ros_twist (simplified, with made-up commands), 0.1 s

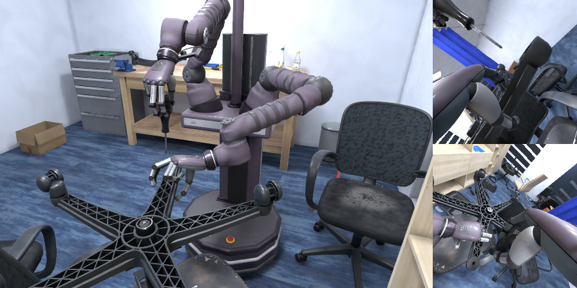R 642 -25 1108, 0 -1 -100, 100 -1 0, 26, tips 15 19 140, 23 57 140, 6 62 139, -9 37 57, -23 36 52. L 723 2 884, 46 -44 -77, -19 80 -57, 70, tips 15 1 140, 24 -84 141, 7 -83 141, -9 -32 66, -23 -34 58. Camera 1365 404 1370, -86 -32 -41, -34 94 0

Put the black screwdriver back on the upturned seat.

right_twist: {linear: {x: -0.065, y: -0.146, z: 0.064}, angular: {x: 0.08, y: -0.03, z: 0.31}}
right_gripper: {position: 0.011}
right_thumb: {thumb_x: 0.000, thumb_y: 0.000, thumb_z: 0.000}
right_index: {index_x: 0.000, index_y: 0.000, index_z: 0.000}
right_middle: {middle_x: 0.000, middle_y: 0.000, middle_z: 0.000}
right_ring: {ring_x: 0.000, ring_y: 0.000, ring_z: 0.000}
right_little: {little_x: 0.000, little_y: 0.000, little_z: 0.000}
left_twist: {linear: {x: -0.008, y: 0.004, z: 0.010}, angular: {x: 0.00, y: 0.00, z: 0.00}}
left_gripper: {position: 0.066}
left_thumb: {thumb_x: 0.000, thumb_y: 0.000, thumb_z: 0.000}
left_index: {index_x: 0.000, index_y: 0.000, index_z: 0.000}
left_middle: {middle_x: 0.000, middle_y: 0.000, middle_z: 0.000}
left_ring: {ring_x: 0.000, ring_y: 0.000, ring_z: 0.000}
left_little: {little_x: 0.000, little_y: 0.005, little_z: 0.014}
